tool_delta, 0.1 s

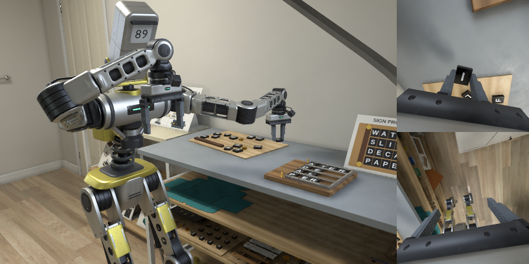R -105 212 944, 0 100 0, -70 0 -71, 110. L 365 435 1572, 0 100 0, -96 0 -30, 33. Base. Camera 519, -1 24 97, 100 4 0

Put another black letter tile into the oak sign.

R500500500 L565514500500500535492 B500500500
